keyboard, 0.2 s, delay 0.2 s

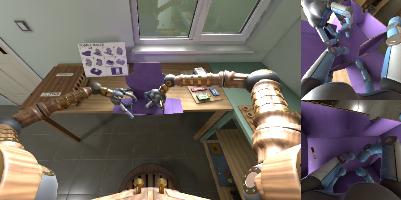R -2 727 501, -45 89 -7, -69 -30 66, 9, tips 0 6 174, 34 0 132, 0 34 132, -34 0 132. L -126 686 514, 81 58 5, 5 1 -100, 195, tips 0 135 167, 20 0 179, -1 -117 175, -42 -5 179. Base. Head 0 52. Camera 1562, 0 79 61, 100 0 0

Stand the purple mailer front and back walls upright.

R> z31 L> thumb 0 2 -2 middle 0 6 4 ring 2 9 -1
